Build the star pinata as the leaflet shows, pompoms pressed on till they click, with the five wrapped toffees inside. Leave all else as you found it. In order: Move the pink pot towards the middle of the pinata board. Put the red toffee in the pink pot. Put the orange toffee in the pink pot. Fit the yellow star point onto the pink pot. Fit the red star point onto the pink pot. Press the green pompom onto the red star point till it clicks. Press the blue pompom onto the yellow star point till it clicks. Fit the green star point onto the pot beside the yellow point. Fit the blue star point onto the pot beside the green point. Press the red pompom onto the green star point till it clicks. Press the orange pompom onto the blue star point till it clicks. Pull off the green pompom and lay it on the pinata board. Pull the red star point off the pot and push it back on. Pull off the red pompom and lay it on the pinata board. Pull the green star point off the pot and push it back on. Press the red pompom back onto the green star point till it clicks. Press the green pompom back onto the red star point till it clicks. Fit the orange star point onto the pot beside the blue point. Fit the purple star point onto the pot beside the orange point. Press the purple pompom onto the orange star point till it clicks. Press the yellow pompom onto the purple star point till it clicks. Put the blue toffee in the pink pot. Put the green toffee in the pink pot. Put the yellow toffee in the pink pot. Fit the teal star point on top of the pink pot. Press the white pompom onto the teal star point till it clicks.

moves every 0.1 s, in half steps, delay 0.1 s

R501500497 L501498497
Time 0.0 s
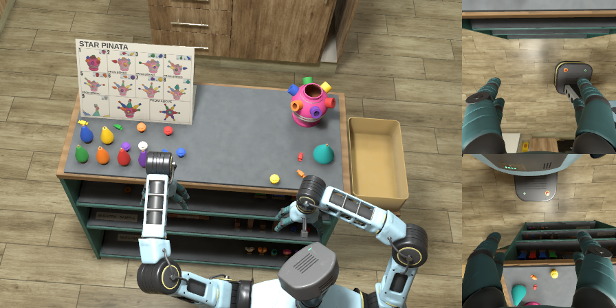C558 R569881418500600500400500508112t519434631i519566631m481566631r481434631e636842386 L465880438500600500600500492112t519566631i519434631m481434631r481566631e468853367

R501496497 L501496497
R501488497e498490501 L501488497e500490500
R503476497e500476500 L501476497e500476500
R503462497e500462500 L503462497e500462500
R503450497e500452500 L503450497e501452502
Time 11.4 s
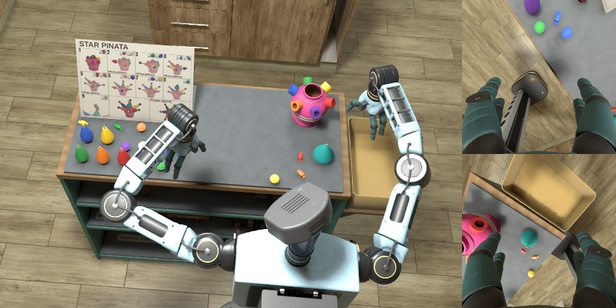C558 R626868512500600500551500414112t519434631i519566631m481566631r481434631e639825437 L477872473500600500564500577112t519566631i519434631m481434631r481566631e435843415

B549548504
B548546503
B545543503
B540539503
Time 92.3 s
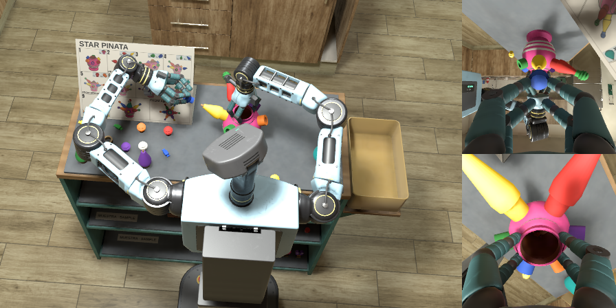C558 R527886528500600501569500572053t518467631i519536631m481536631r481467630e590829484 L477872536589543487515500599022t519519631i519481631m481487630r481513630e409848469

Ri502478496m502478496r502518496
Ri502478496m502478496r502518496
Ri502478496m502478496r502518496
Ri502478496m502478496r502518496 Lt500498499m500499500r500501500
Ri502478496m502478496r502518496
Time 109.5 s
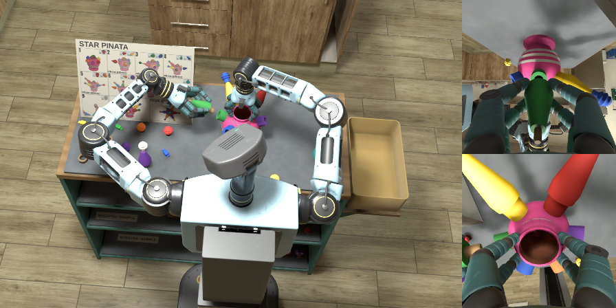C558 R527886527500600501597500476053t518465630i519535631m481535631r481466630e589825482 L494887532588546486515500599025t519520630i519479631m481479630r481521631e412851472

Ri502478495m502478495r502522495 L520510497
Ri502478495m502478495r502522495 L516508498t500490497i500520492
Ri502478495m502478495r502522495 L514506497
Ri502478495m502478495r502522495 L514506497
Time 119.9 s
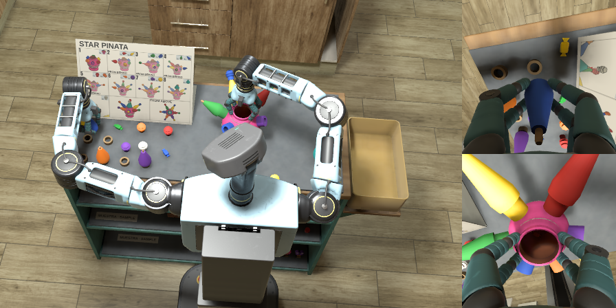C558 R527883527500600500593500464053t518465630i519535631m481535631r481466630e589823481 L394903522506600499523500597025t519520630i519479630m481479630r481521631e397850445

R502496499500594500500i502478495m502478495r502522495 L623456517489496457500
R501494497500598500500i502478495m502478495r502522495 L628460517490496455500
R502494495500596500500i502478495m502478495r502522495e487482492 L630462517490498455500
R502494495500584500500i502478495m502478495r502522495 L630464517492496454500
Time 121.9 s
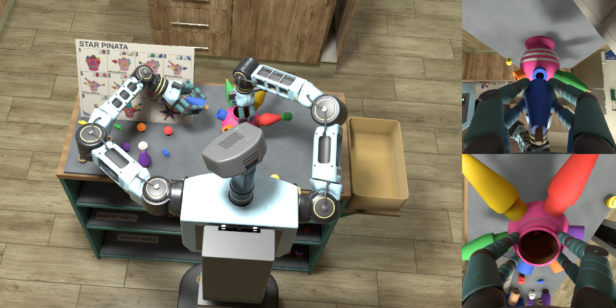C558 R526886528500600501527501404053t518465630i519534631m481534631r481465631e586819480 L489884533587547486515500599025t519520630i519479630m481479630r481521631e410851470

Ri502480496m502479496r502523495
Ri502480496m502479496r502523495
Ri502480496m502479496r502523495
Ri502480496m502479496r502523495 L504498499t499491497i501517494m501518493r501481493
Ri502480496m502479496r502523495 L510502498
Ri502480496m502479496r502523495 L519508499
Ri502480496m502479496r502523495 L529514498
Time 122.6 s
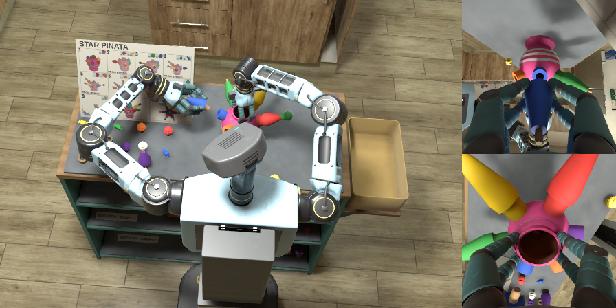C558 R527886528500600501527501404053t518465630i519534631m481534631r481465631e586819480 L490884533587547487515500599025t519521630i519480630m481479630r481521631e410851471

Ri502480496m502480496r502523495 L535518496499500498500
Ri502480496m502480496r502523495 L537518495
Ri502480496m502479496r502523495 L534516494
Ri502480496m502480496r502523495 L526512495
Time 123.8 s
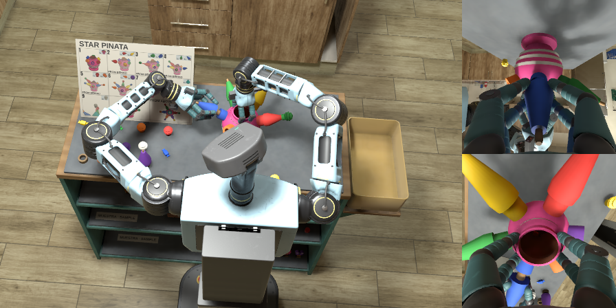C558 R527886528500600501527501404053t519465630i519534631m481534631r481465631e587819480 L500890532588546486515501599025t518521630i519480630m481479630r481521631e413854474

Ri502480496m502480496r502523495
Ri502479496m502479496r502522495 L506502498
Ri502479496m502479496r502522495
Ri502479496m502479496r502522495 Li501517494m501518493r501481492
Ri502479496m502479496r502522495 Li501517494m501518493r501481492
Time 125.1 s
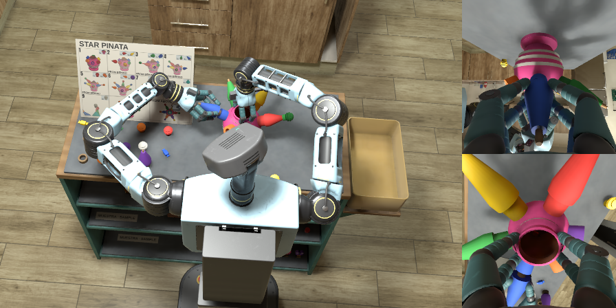C558 R527886528500600501527500404053t519465630i519534631m481534631r481465630e587819480 L502891532588546487515500599025t518520630i519479630m481479630r481521630e414854475

Ri502479496m502479496r502522495 L519508495i501517494m501518494r501481493
Ri502479496m502479496r502522495 Li501517494m501518493r501481493
Ri502479496m502479496r502522495 L508502497i501517494m501518493r501481493
Ri502479496m502479496r502522495 L503500497i501517494m501518493r501481493
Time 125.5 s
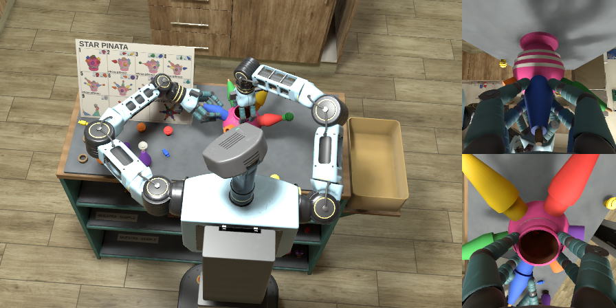C558 R527886528500600501527500404053t519465630i519534631m481534631r481465630e587819480 L504892532588546486515501599025t518520630i519479630m481479630r481521630e415855475

Ri502479496m502479496r502522495 L501500497i501517494m501518494r501481493
Ri502479496m502479496r502522495 L499498498i501517494m501518494r501481493
Ri502479496m502479496r502522495 Li501517494m501518494r501481493
Ri502479496m502479496r502522495 Li501517494m501518493r501481493
Ri502479496m502479496r502522495 Li501517494m501518493r501481493
Ri502479496m502479496r502522495 Li501517494m501518493r501481493
Ri502479496m502479496r502522495 Li501517494m501518493r501481493
Ri502479496m502479496r502522495 Li501517494m501518493r501481493
Ri502479496m502479496r502522495 Li501517494m501518493r501481493
Ri502479496m502479496r502522495 L502500499i501517494m501518493r501481493
Ri502479496m502479496r502522495 L506502498i501517494m501518493r501481493
Ri502479496m502479496r502522495 L508502497i501517494m501518493r501481493
Ri502479496m502479496r502522495 L509504497i501517494m501518493r501481493
Ri502479496m502479496r502522495 Li501517494m501518494r501481493
Ri502479496m502479496r502522495 Li501517494m501518494r501481493
Ri502479496m502479496r502522495 Li501517494m501518494r501481493
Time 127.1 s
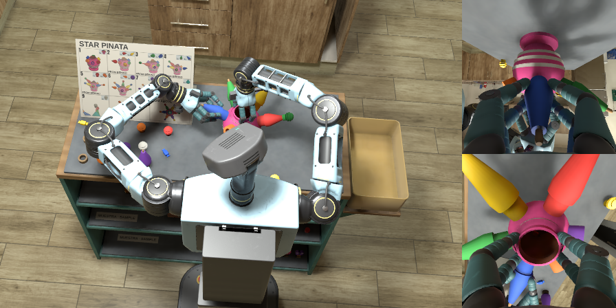C558 R527886528500600501527500404053t519465630i519534631m481534631r481465630e587819480 L504892532588546487515500599025t518520630i519480630m481479630r481521630e415855475

Ri502479496m502479496r502522495 Li501517494m501518493r501481493
Ri502479496m502479496r502522495 Li501517494m501518493r501481493
Ri502479496m502479496r502522495 Li501517494m501518493r501481493
Ri502479496m502479496r502522495 Li501517494m501518494r501481493
Ri503479496m503479496r502522495 Li501517494m501518494r501481493
Ri503479496m503479496r502522495 Li501517494m501518494r501481493
Ri503479496m503479496r503522495 L504500499i501517494m501518494r501481493
Ri503479496m503479496r503522495 Li501517494m501518493r501481493
Ri503479496m503479496r503522495 Li501517494m501518493r501481493
Ri503479496m503479496r503522495 L503500497i501517494m501518493r501481493
Ri503479496m503479496r503522495 Li501517494m501518493r501481493
Ri503479496m503479496r503522495 Li501517494m501518494r501481493
Ri503479496m503479496r503522495 Li501517494m501518494r501481493
Ri503479496m503479496r503522495 Lt500493498i501513496m501514496r501486495
Ri503479496m503479496r503522495 Lt500498500i500504499m500505499r500495499
Ri503479496m503479496r503522495 L506502498t500501500i500499500m500499500r500501500
Ri503479496m503479496r503522495 Lt500503500i500497500m500497500r500503500
Ri503479496m503479496r503522495 L504502499t500505500i500495500m500495500r500505500
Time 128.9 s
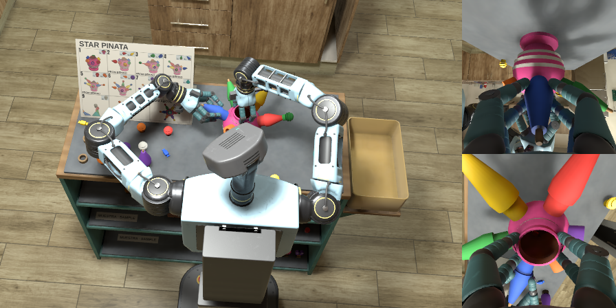C558 R527886528500600501527500404053t519465630i519534631m481534631r481465630e587819480 L504892532588546486515500599027t519522630i519478630m481477630r481522631e415855475

Ri503479496m503479496r503522495 L496496499t500509500i500491500m500492500r500509500
Ri503479496m503479496r503522495 L479488501t500508501i500491501m500492501
Ri503479496m503479496r503522495 L453474504t500505501i500494501m500496501
Ri503479496m503479496r503522495 L431464508i500498501r500502501e481484482
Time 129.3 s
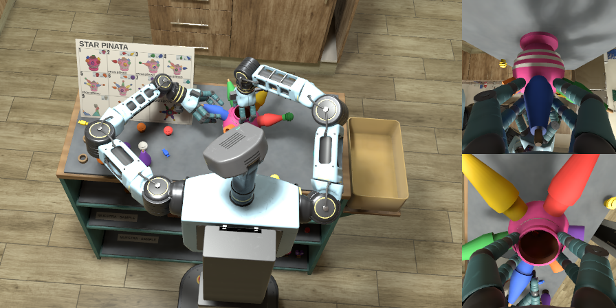C558 R527886528500600500527501404053t519465630i519534631m481534631r481465630e587819480 L503891532588546486515501599042t519530630i519471631m481471630r481529631e415855475

Ri503479496m503479496r503522495 L410454511501500504500e479480478
Ri503479496m503479496r503522495 L404452511503500508500e482476481
Ri503479496m503479496r503522495 L415462507503502520500
Ri503479496m503479496r503522495 L432478501505502532500
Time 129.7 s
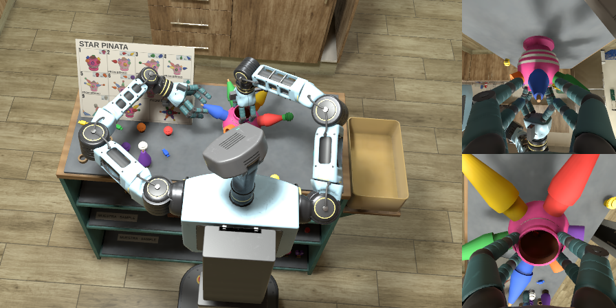C558 R527886528500600501527501404053t519465630i519534631m481534631r481465630e587819480 L491885534587547487515500599046t519531631i519469631m481469631r481531631e411852471

Ri503479496m503479496r503522495 L447494496507504542500
Ri503479496m503479496r503522495 L455504493507504549500
Ri503479496m503479496r503522495 L460512489507504549500
Ri503479496m503479496r503522495 L464518488508504550500
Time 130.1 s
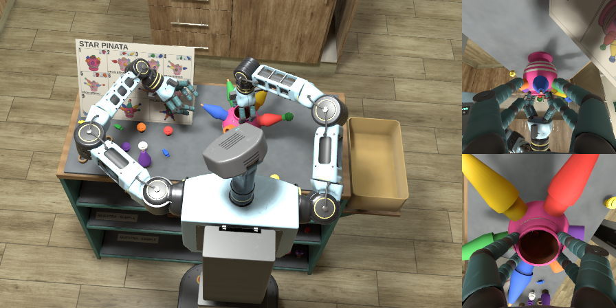C558 R527886528500600500527501404053t519465630i519534631m481534631r481465630e587819480 L480883534576564488516500599046t519531631i519469631m481469631r481531631e410847469

Ri503479496m503479496r503522495 L465522487510504550500
Ri503479496m503479496r503522495 L467524486510504550500
Ri503479496m503479496r503522495 L469526486510504550500
Ri503479496m503479496r503522495 L471528485510504550500
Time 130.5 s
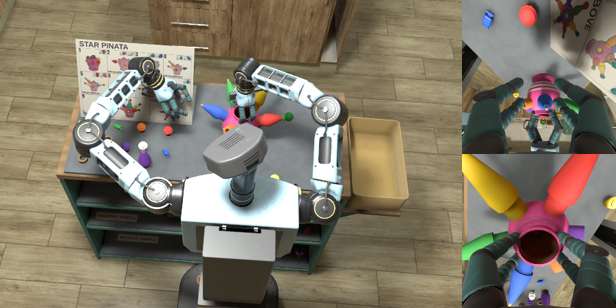C558 R527886528500600500527500404053t519465630i519534631m481534631r481465630e587819480 L473887532555583490518500598046t519531631i519469631m481469631r481531631e410843469

Ri503479496m503479496r503522495 L476532485510504550500e511476507
Ri503479496m503479496r503522495 L478534487509504548500
Ri503479496m503479496r503522495 L481536488509504548500
Ri503479496m503479496r503522495 L481540490511504547500
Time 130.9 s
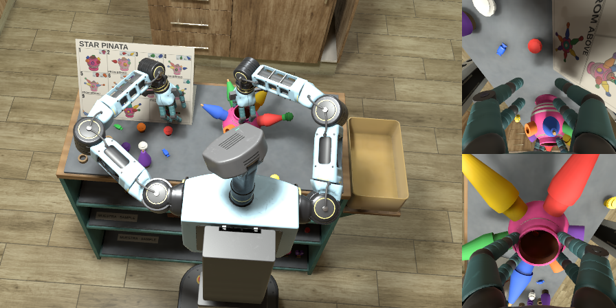C558 R527886528500600501527500404053t519465630i519534631m481534631r481465630e586819480 L468892530529595494521500598046t519531631i519469631m481469631r481531631e411840469

Ri503479496m503479496r503522495 L486544490509504542500
Ri503479496m503479496r503522495 L491546493509504535500
Ri503479496m503479496r503522495 L496544495
Ri503479496m503479496r503522495 L499536496
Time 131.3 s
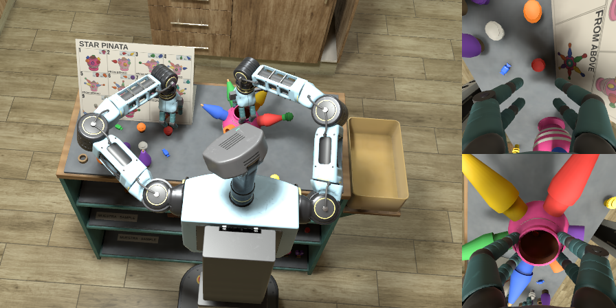C558 R527886528500600501527501404053t519465630i519534631m481534631r481465630e586819480 L465900529505600499523500597046t519531631i519469631m481469631r481531631e413838471

Ri503479496m503479496r503522495 L499524498501500504500
Rt499514498i503479496m503479496r503522495
Ri503479496m503479496r503522495
Ri503479496m503479496r503522495
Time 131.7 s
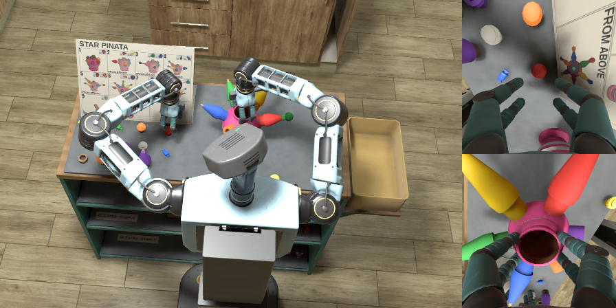C558 R527886528500600501527501404053t519465630i519534631m481534631r481465630e586819480 L464905529500600500523500597046t519531631i519469631m481469631r481531631e414839472

Ri503479496m503479496r503522495
Ri503479496m503479496r503522495
Ri503479496m503479496r503522495 L499504498t500498500i500504499m500504499r500496499
Ri503479496m503479496r503522495 L499512498t500494499i500510498m500510498r500490498
Ri503479496m503479496r503522495 L497526499t500498499i500504499m500504499r500496499
Ri503479496m503479496r503522495 L497540499t500499500i500499500m500499500r500501500
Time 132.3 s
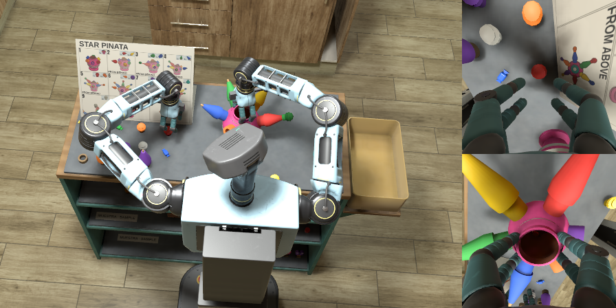C558 R527886528500600501527501404053t518465630i519534631m481534631r481465630e586819480 L464906528500600500523500597038t519528631i519474630m481474630r481526630e414839472

Ri503479496m503479496r503522495 L497548499m500496501
Ri503479496m503479496r503522495 L499546498t500501501
Ri503479496m503479496r503522495 L499536498
Ri503479496m503479496r503522495 L501526497
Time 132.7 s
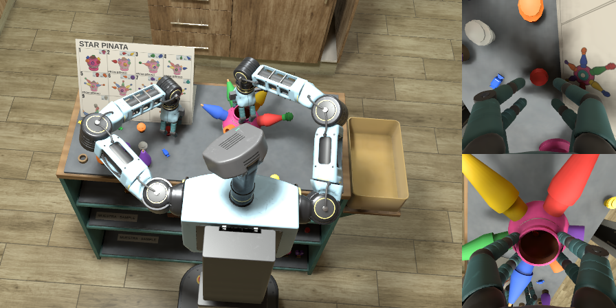C558 R527886528500600500527501404053t518465630i519534631m481534631r481465630e587819480 L464913529500600500523500597041t519529631i519471631m481472631r481529631e414842473

Ri503479496m503479496r503522495 L502516499
Ri503479496m503479496r503522495
Ri503479496m503479496r503522495
Ri503479496m503479496r503522495
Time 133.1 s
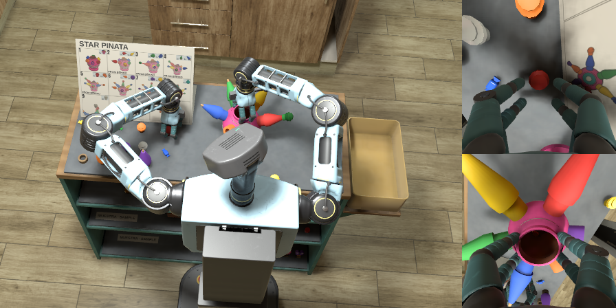C558 R527886528500600500527501404053t518465630i519534631m481534631r481465630e587819480 L464916529500600500523500597042t519529631i519471631m481472631r481529631e414843473

Ri503479496m503479496r503522495
Ri503479496m503479496r503522495
Ri503479496m503479496r503522495
Ri503479496m503479496r503522495
Ri503479496m503479496r503522495 L499498498
Ri503479496m503479496r503522495
Ri503479496m503479496r503522495
Ri503479496m503479496r503522495 L499500498
Ri503479496m503479496r503522495
Ri503479496m503479496r503522495
Ri503479496m503479496r503522495
Ri503480496m503479496r503522495 Lt500494500i500505500m500506500r500495500
Ri503480496m503480496r503522495 Lt500498500i500502500m500503500r500498500
Ri503480496m503480496r503521495 L501502497t500494498i500509498m500509498r500491498
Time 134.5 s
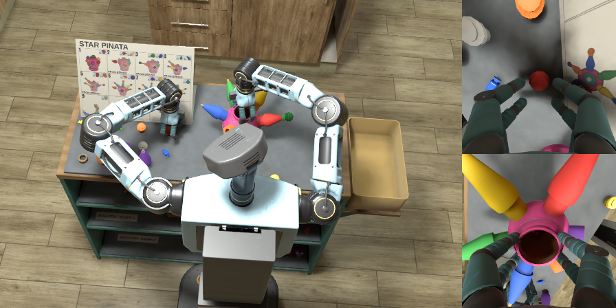C558 R527886528500600500527501404053t518465630i519534631m481534631r481465630e586819480 L464916529500600500523500597037t519527631i519473631m481474631r481527631e414843473

Rt499513498i503480496m503480496r503521495 Lt500495500i500504500m500505500r500496500
Ri503481497m503480497r503521496 Li500504500r500496500
Ri503481497m503481497r503521496 Lt500497501i500503501m500503501r500497501
Ri503481497m503481497r503521496 Lt500497501i500503501r500497501
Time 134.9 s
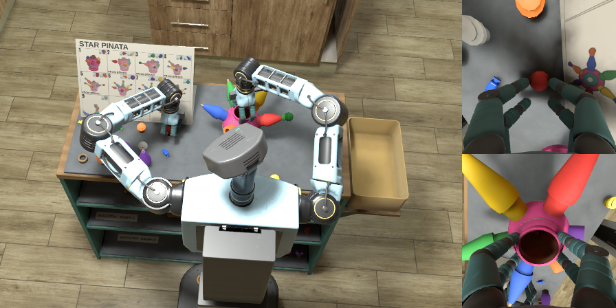C558 R527886528500600500527500404053t518465630i519534631m481534631r481465630e586819480 L464916528500600500523500597027t519521631i519478630m481479631r481522630e414843473

Ri503481497m503480497r503521496 Lt500498500i500501500m500502500r500499500
R499508496t500513499i503481497m503480497r503521496 L500496500t500494498i500507498m500508498r500493498
R499500496i503481497m503480497r503521496 L499488498e503490501
R499490496i503481497m503480496r503521496 L500474500499500498500t500493498i500510497m500509497r500492498
R499484496i503480496m503480496r503521496 L500454500497500491500i500511497m500506498r500494498
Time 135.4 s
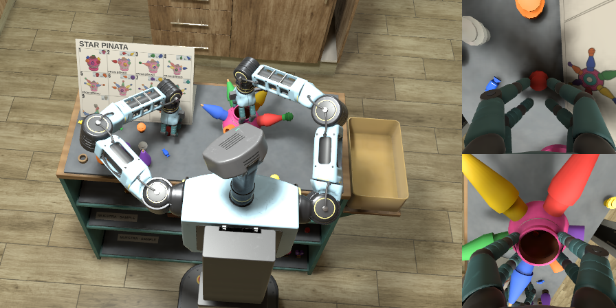C558 R527885528500600500527500404053t519465631i519535631m481535631r481465630e586819480 L464916529500600500523500597022t519518631i519480631m481485630r481517630e414843473

R499482496500498500500i503480496m503480496r503520496 L500436500496498482500i500510498r500496499
R501482496502486499500i503480496m503480496r503520496 L499428503494498470500t500496499i500507498m500500501r500500501
R502488495502472499500i503480496m503480496r503520496 L499428504492496460500t500497499i500504499m500497501r500503501
R503492497501448502500i503480496m503480496r503520496 L500430506490496455500t500498499i500503499m500495501r500505501
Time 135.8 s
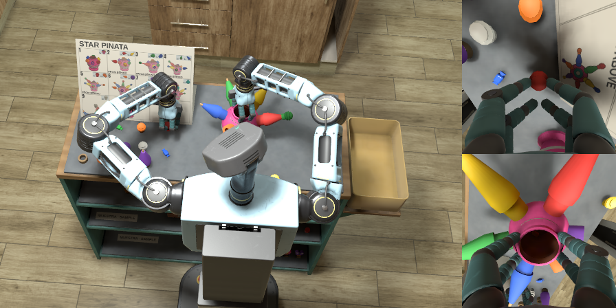C558 R527884528500600500529500404053t519465631i519535631m481535631r481465631e586819480 L464907529508600498523500597020t519518631i519481631m481490628r481511628e412841471

R503496497500430500500i503480496m503480496r503520496 L502432510489496451500t500499500i500502499m500495501r500505501
R504496499500414500500i503480496m503480496r503520496 L500434511490496450500i500501499m500496501r500504501
R503496497500406500500i503480496m503480496r503520496 L500434511490496450500i500501500
R503494497500404500500i503480496m503480496r503520496 L501434508491496452500i500502500
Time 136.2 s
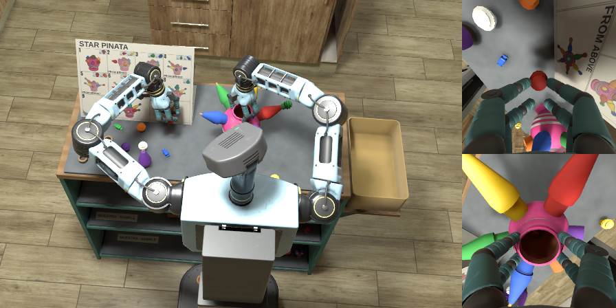C558 R527884528500600500560500420053t519465631i519535631m481535631r481465631e587820480 L464896531535594492521500598021t519518631i519481631m481486630r481516630e409842467

R501494496500408500500i503480496m503480496r503520496 L502434510491496452500
R503496497500424500500i503480496m503480496r503520496e499510504 L503436509491496452500
R501496497501442502500i503480496m503480496r503520496 L504436511490496450500
R503502497501466502500i503480496m503480496r503520496 L506436511492496450500t500499500i500501500
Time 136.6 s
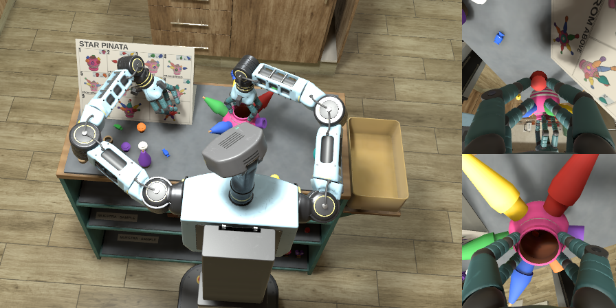C558 R527883528500600500592500461053t519465631i519535631m481535631r481465631e588823482 L465885533559580489518500598021t519518631i519481631m481485630r481517630e407844466

R501506497i503480496m503480496r503520496 L510438509493496451500m500499501r500501501
R503510497i503480496m503480496r503520496 L515444507494496455500
R503510497i503480496m503480496r503520496 L522452507494496460500
R502510495i503480496m503480496r503520496 L531466504495498468500m500499500r500501500e509504512
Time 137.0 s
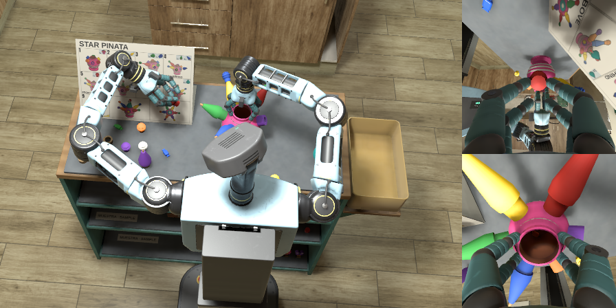C558 R527885528500600500597500476053t519465631i519535631m481535631r481465631e589824482 L466874535579560487516500599021t519518631i519480631m481484631r481518631e408846466

R503510497i503480496m503480496r503520496 L539480501496498478500
R504510499i503480496m503480496r503520496 L540494498
Ri503480496m503480496r503520496 L535504496500500494500i500501500
Ri503480496m503480496r503520496 L524506496
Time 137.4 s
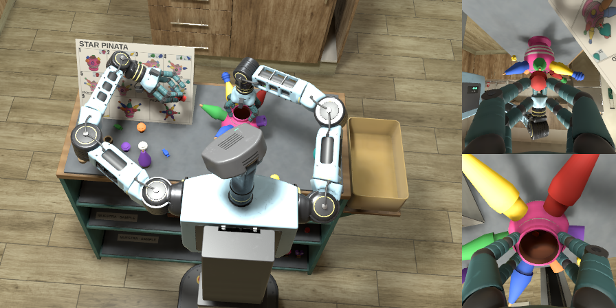C558 R526885527499600500597501476053t519465631i519535631m481535631r481465631e589824482 L471870535587548487515500599021t519518631i519480631m481483631r481519631e408846468

Rt499513498i503481496m503480496r503521496
Ri503481496m503480496r503521496
Ri503481497m503481496r503521496
Ri503481497m503481496r503521496 L504500499
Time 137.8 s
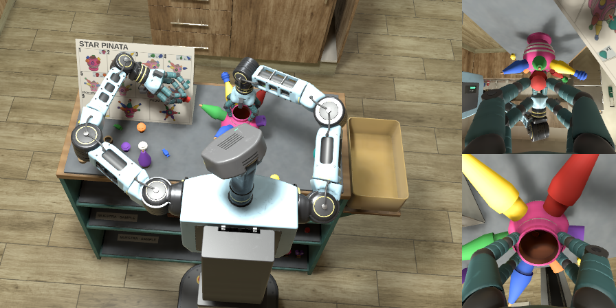C558 R526885527499600501597501476053t518465631i519534631m481534631r481465631e589825482 L474871535588546487515500599022t519518631i519480631m481483631r481519631e408847468

Ri503481497m503481497r503521496
Ri503482497m503481497r503521496
R508510497499500498500i503482497m503481497r503521496
Ri503482497m503481497r503521496 L506498500
Ri503482497m503481497r503521496 L508498499
Ri503482497m503481497r503521496
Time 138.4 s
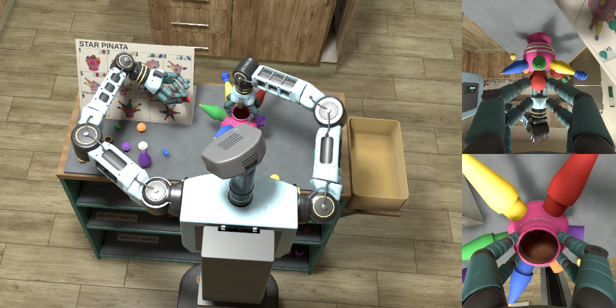C558 R526886527499600501597501476053t518465631i519534631m481534631r481465631e589825482 L474871535588546487515500599022t519518631i519480631m481483631r481519631e408847468

Ri503482497m503481497r503521496
Ri503482497m503481497r503521496
Ri503482497m503481497r503521496
Ri503482497m503481497r503521496
Ri503482497m503481497r503521496 L506502498
Ri503482497m503481497r503521496 L510506498
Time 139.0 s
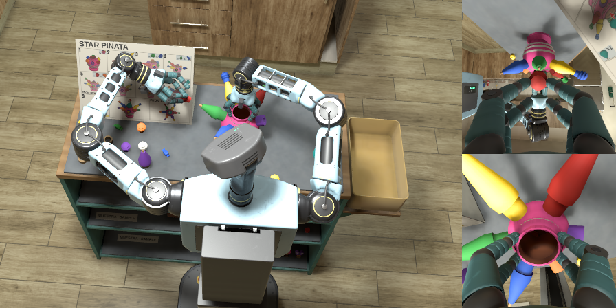C558 R526886528499600501597501476053t518465631i519534631m481534631r481465631e589825482 L475871535588546487515500599022t519518631i519480631m481483631r481519631e409847468

Ri503482497m503481497r503521496 L520512497499500503500
Ri503482497m503481497r503521496 L528516496
Ri503482497m503481497r503521496 L535518496499502503500
Ri503482497m503481497r503521496 L532518495
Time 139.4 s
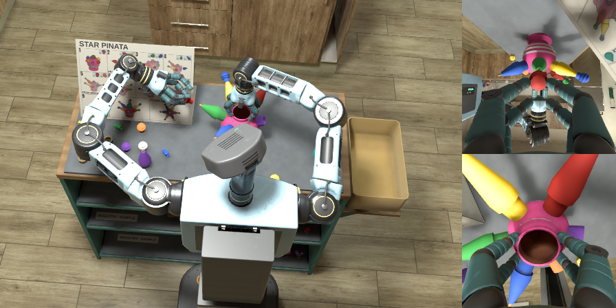C558 R526886528499600501597501476053t518465631i519534631m481534631r481465631e589825482 L477873535587547487515500599022t519518631i519480631m481483631r481519631e409847469

Ri503482497m503481497r503521496 L528514494
Ri503482497m503481497r503521496 L519508495
Ri503482497m503481497r503521496 L516506496
Ri503482497m503481497r503521496 L514504497
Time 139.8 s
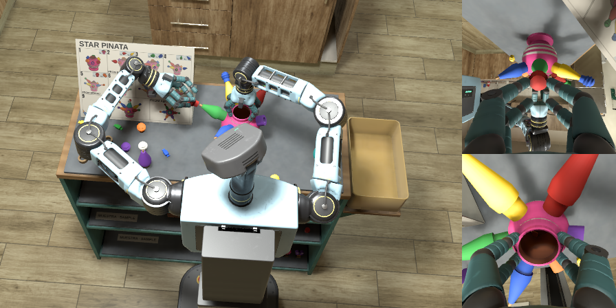C558 R526886528500600501597501476053t518465631i519534631m481534631r481465631e589825482 L481875535587547486516501599022t519518631i519479632m481483631r481519631e410848470

Ri503482497m503481497r503521496 L514504497
Ri503482497m503481497r503521496 L513504495
Ri503482497m503481497r503521496 L511502496
Ri503482497m503481497r503521496
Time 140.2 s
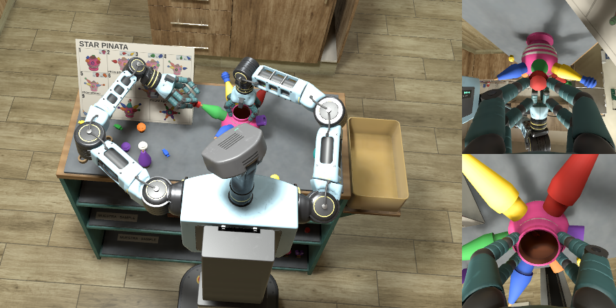C558 R526886528500600501597501476053t518465631i519534631m481534631r481465631e589825482 L483876534587547486516501599023t519518631i519479632m481483631r481519631e410848470

Ri503481497m503481496r503521496
Ri503481497m503481496r503521496
Ri503481497m503480496r503521496
Ri503481496m503480496r503521496
Ri503480496m503480496r503520496
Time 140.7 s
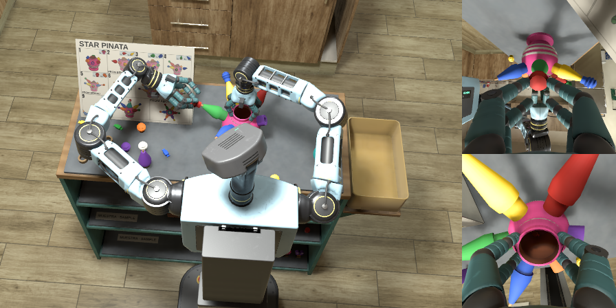C558 R527886528500600501597500476053t518465631i519535631m481535631r481465631e589824482 L484876534587548486516501599023t519518631i519479632m481483631r481519631e410848470

Ri503480496m503480496r503520496
Ri503480496m503480496r503520496
Ri503480496m503480496r503520496 L506502498
Ri503480496m503480496r503520496 L508504497
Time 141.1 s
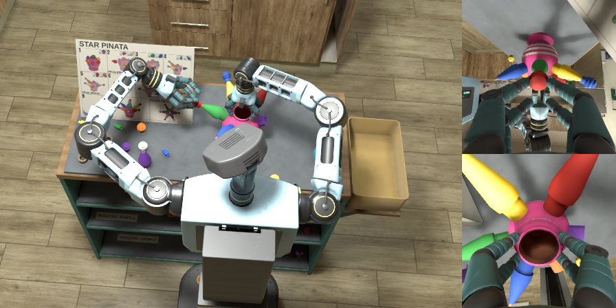C558 R527886528500600501597500476053t518465631i519535631m481535631r481465631e589824482 L484876534587547486516501599023t519518631i519479632m481483631r481519631e410848470

Ri503480496m503480496r503520496 L511506496
Ri503480496m503480496r503520496 L513506495
Ri503479496m503479496r503519496 L515506495
Rt499511498i503479496m503478496r503518496 L515506495
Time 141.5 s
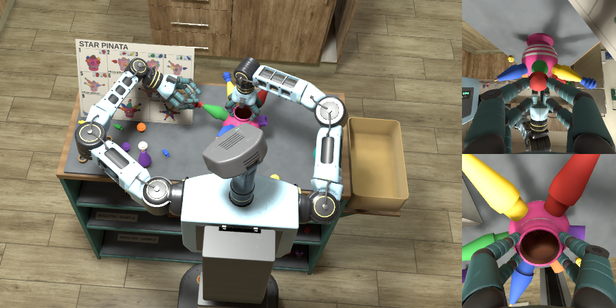C558 R527886528500600501597500476053t518467631i519536631m481536631r481467630e589824482 L484877534587548486516501599023t519518631i519479632m481483631r481519631e410849470

Ri503478496m503478496r503517496 L515504495
Rt500509499i503478497m503478497r503516497
Ri503478497m503477497r503515497 Li500502499
hold
